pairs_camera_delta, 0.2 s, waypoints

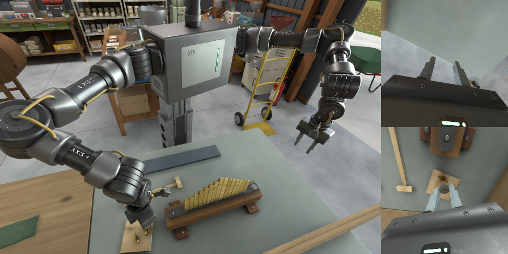R -157 326 598, -3 75 67, 64 52 -56, 23. L 487 84 740, -3 74 67, -56 -56 60, 44. Base. Camera 769, 3 -74 -67

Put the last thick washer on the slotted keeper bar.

R: position x=+56 y=-21 z=+16 rotation rx=+0.6 ry=-3.8 rz=-3.8 grip=-4 | L: position x=+0 y=-1 z=-1 | base forward=+0 left=+0 turn_left=+0.0
